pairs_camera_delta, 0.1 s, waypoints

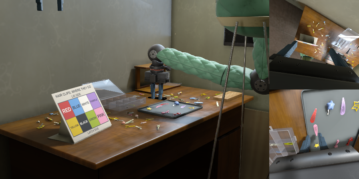R 106 35 1772, 0 98 20, 85 10 -52, 28. L -327 -319 1434, 0 98 20, 46 -18 87, 110. Base. Camera 450, 0 -98 -20

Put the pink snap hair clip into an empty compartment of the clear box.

R: position x=+10 y=+7 z=+2 rotation rx=+0.4 ry=+4.9 rz=+1.1 | L: position x=+0 y=+0 z=+0 | base forward=+0 left=+0 turn_left=+0.0
